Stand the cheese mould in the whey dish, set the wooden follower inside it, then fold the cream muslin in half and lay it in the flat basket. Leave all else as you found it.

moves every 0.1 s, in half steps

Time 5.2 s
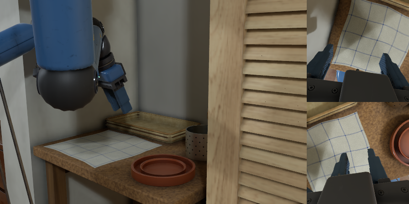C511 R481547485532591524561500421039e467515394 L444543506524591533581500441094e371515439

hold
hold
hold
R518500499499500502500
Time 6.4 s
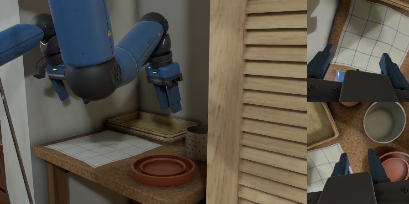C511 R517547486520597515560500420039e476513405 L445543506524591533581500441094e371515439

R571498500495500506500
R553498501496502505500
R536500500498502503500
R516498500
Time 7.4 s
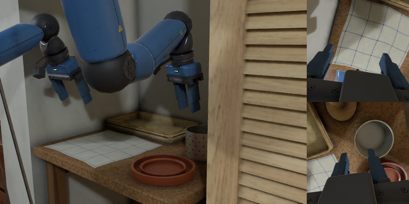C511 R528547486517598513560500420039e482510410 L445543506524591533581500441094e371515439

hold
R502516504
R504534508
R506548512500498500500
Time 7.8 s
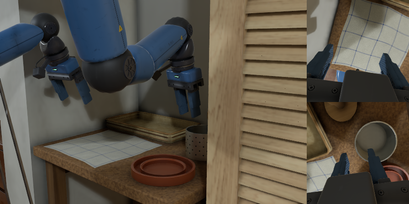C511 R529552487517598513560500420039e482510411 L445543506524591533581500441094e371515439

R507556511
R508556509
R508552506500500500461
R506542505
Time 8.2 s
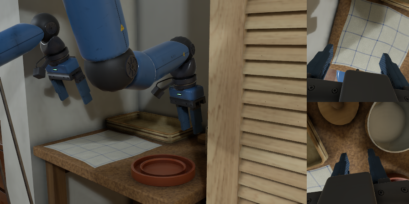C511 R530565489516598512561500420039e483510412 L445543506524591533581500441094e371515439

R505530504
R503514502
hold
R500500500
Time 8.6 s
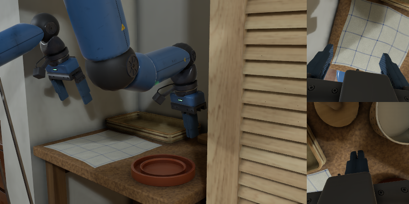C511 R531568490516598513561500420000e483509412 L445543506524591533581500441094e371515439

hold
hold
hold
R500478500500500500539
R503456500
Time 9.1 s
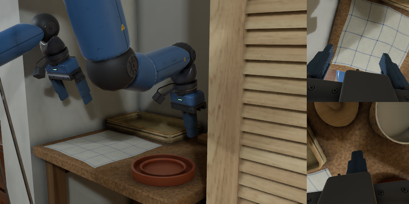C511 R531566490516598513561500420000e483509412 L445543506524591533581500441094e371515439

R516436500
R533428500
R556448504
R572478503
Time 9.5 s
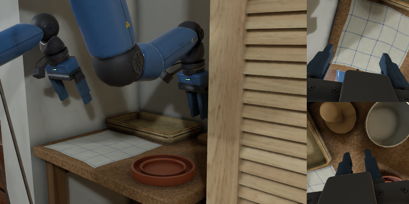C511 R538553490516598513561500420034e487507415 L444543506524591533581500441094e371515439

R563494501
R543498501
R520500501
hold
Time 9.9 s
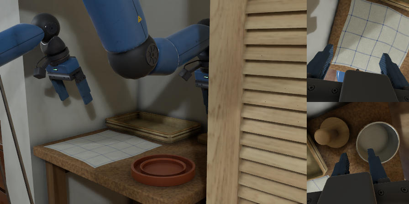C511 R548552490516598512561500420039e493505419 L445543506524591533581500441094e371515439

R500498500
hold
R500502500
R503520502
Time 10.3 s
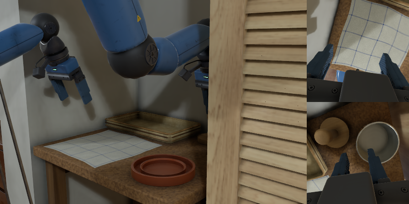C511 R548552490516598513561500420039e493505419 L444543506524591533581500441094e371515439

R505538507
R507550508
R508554506501500498461
R508548506
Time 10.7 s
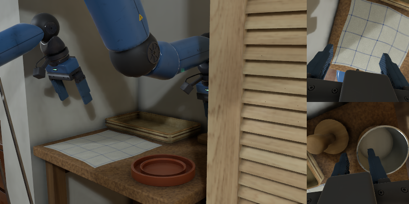C511 R550563492517598513561500420039e494504420 L445543506524591533581500441094e371515439

R506536505500500500500
R503518502
R500504500
hold
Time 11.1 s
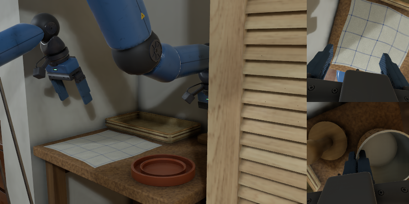C511 R551568493517598513561500420007e495503421 L445543506524591533581500441094e371515439

hold
hold
hold
R498484499
R495466496
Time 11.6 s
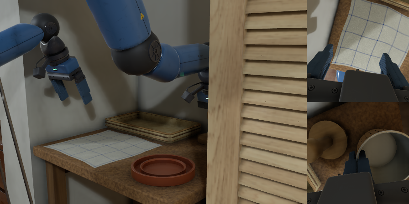C511 R551567493517598513561500420006e494503420 L445543506524591533581500441094e371515439

R481452485
R461450472
R443468460
R427490450
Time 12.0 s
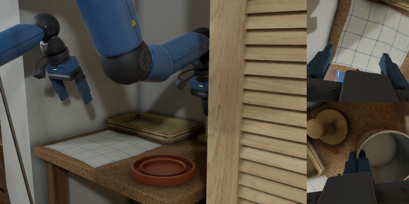C511 R543557487517598513560500420006e488508414 L445543506524591533581500441094e371515439

R421502445
R422504443
R421506445
R421506445
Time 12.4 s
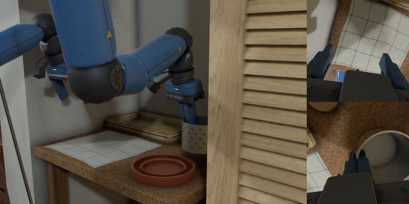C511 R525558475517598513561500420006e476514399 L445543506524591533581500441094e371515439

R423504446
R424504448
R432504451
R443504460
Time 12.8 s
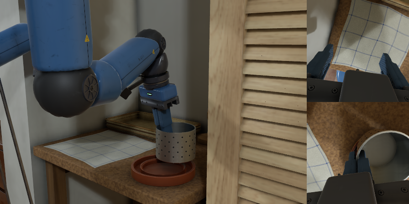C511 R509559463517598513561500420006e468515383 L445543506524591533581500441094e371515439

R460502470
R474500482
R486500492
hold
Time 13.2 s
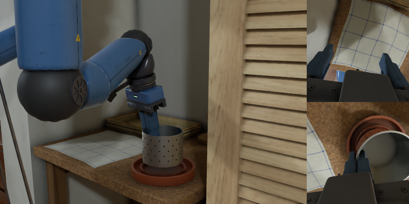C511 R502559458517598513561500420006e465515377 L445543506524591533581500441094e371515439

R500500500
hold
R500500500
R501510498498500499500
R501518498497500498500
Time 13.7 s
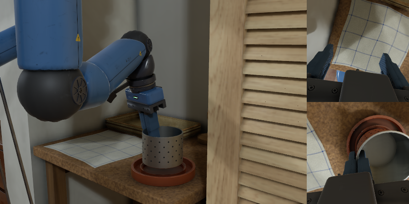C511 R502560458517598512561500420006e465515377 L445543506524591533581500441094e371515439

R500520500
R500518500500500500524
R500518500
R500514500
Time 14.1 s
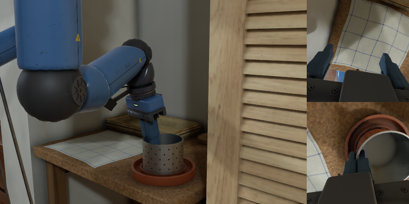C511 R502565458517598512561499420006e465515377 L445543506524591533581500441094e371515439

R498508499
hold
hold
hold
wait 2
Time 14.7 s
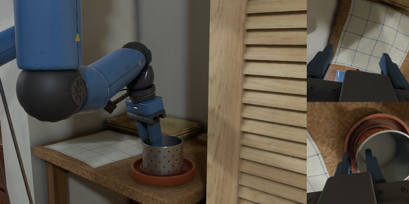C511 R502566458517598512561499420030e465515376 L445543506524591533581500441094e371515439

R500480500
R500460500
R502440501
R505428507501500498528
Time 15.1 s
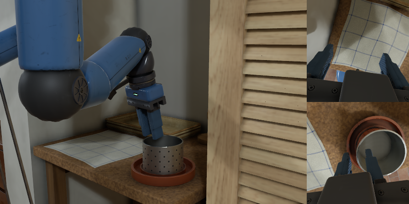C511 R502556458518598512561499420030e465515377 L445543506524591533581500441094e371515439

R525436530
R546456552501498498500
R559478567502496497500
R566496575502496497500
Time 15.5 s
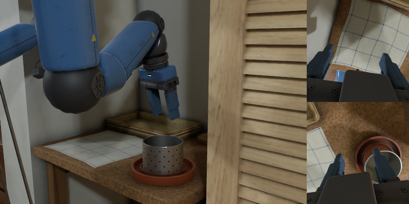C511 R513548470519597514562499422058e470515390 L445543506524591533581500441094e371515439

R567502576502496497500
R566500575504496495500
R567500573504496495500
R566500575505496497500
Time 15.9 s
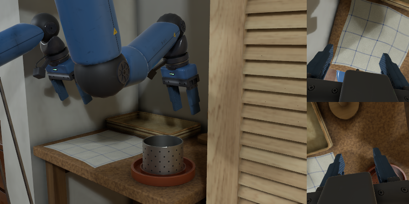C511 R528548487521596517564499424058e479512407 L445543506524591533581500441094e371515439

R567500576505496497500
R566500575504496495500
R559500567
R549500557504498498500
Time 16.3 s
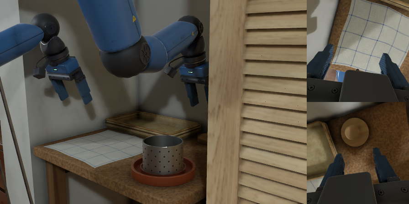C511 R542548503522596519566500425058e489504422 L445543506524591533581500441094e371515439

R536500541504498498500
R523500526502498497500
R510500513
hold
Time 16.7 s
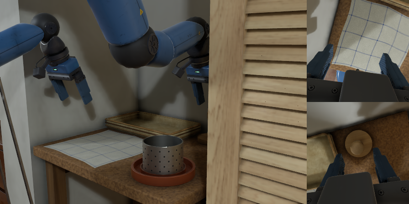C511 R546549508523595521567500426058e493500427 L445543506524591533581500441094e371515439

hold
R505516504
R509532507
R510542510
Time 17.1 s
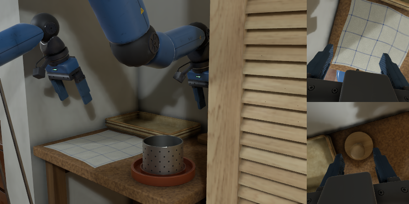C511 R547553510523595521567500426058e493500428 L445543506524591533581500441094e371515439

R511546512500500500460
R511540509500500500460
R508528506500500500460
R502516504
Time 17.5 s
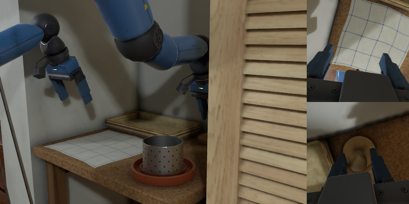C511 R549562511523595520567500426040e495497431 L445543506524591533581500441094e371515439

R499504502500500500460
R500498500500500500467
hold
hold
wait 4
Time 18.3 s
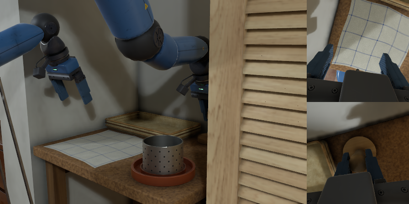C511 R549562512523595520567500426030e496497431 L445543506524591533581500441094e371515439

R498480499
R498460499
R498440499
R497424495
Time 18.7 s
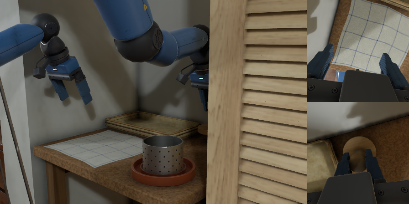C511 R549551511523595521567500426030e495497430 L445543506524591533581500441094e371515439

R486416482500502500500
R475420464500504500500
R459440445500508500500
R449464429500510500500
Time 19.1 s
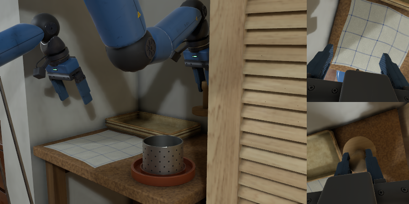C511 R542536502524595520564500423030e491502425 L445543506524591533581500441094e371515439

R444484422500510500500
R442496418499510502500
R441502417499510502500
R441502420500512500500
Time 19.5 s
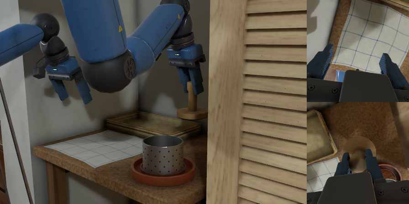C511 R529535484525595518558501418030e482510410 L445543506524591533581500441094e371515439

R441502420500512500500
R441502417497510500500
R441502417497510500500
R444502420500510500500
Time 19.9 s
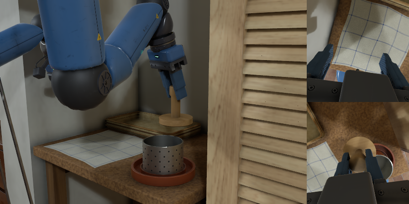C511 R517535466527595516551500414030e473515394 L445543506524591533581500441094e371515439

R448502428500510500500
R454502438500508500500
R468502454499506502500
R480502471499504502500
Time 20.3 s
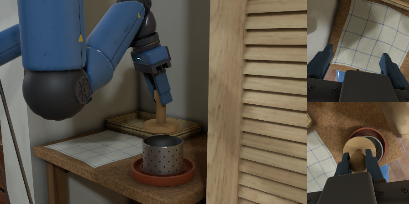C511 R508535454527595515546500411030e466515380 L445543506524591533581500441094e371515439

R490500487
hold
R500500500
hold
R501500498
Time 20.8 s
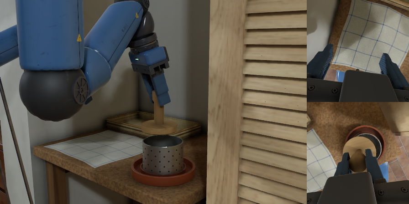C511 R507536453527595514546500411030e466515378 L445543506524591533581500441094e371515439

R507504488
R511510476
R511518480
R506526489
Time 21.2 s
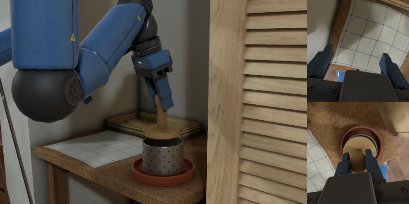C511 R509538450527595514546500411030e464515375 L445543506524591533581500441094e371515439

R502530497
R500532500
R498538499
R498542499
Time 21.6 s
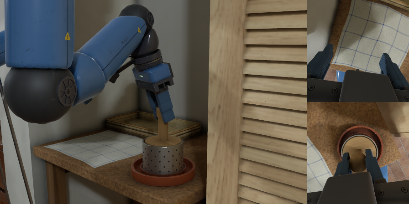C511 R509546449527595514546500411030e462514371 L445543506524591533581500441094e371515439

R498546499
R500546500
R500538500
R500530500500500500521
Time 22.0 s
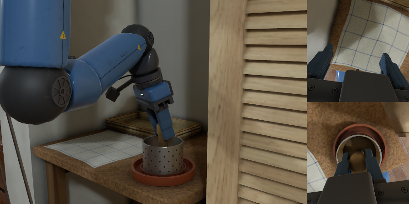C511 R509556449527595514546500411030e461514369 L445543506524591533581500441094e371515439

R500518500
R498508499
R498502499
hold
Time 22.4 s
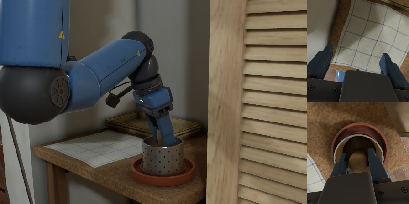C511 R509559449527595514546500411047e461514369 L445543506524591533581500441094e371515439

hold
hold
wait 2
R500488500500504500500 L499502502497494500460
R500474500502506501500 L499506504496486499460
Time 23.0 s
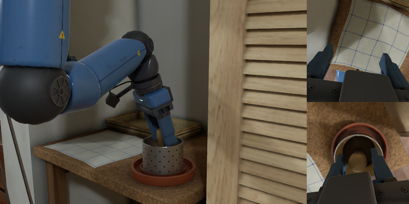C511 R509558449527595514545500411051e461514369 L444544506523592533582500443094e371515440

R500462500500508503500 L501510508493478499460
R500452500500512503500 L501514508490472500500
R499448502502516504500 L500516510490468500464
R498450506502518504500 L500518510490466500500
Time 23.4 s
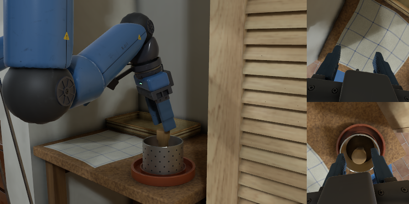C511 R509548449526596513537502407051e462515372 L445547508517594531592496461059e375515442

R497462520506522502500 L498518512488466498500
R494476533512526502500 L500518513488466498500
R493490541516530502500 L500520513490468500500
R494500546517532501500 L500518513490472500500
